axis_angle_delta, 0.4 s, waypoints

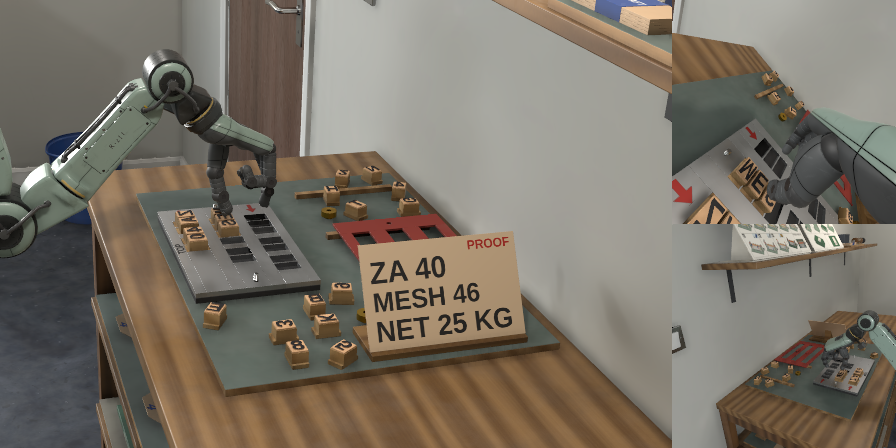R 540 -94 79, 3 -14 -99, 100 -1 3, 30, tips 19 22 149, 19 90 150, 8 52 89, -14 48 79. Base. Camera -223 -1646 819, 47 78 -41, 87 -50 5

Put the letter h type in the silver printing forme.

position: 8.7 3.1 -0.2; rotation: 0.12 0.02 0.99 28.7; gripper: 3.0; thumb: 0.0 0.0 0.0; index: 0.0 0.0 0.0; middle: 0.0 0.0 0.0; ring: 0.0 0.0 0.0
base: 0.1 0.0 0.0
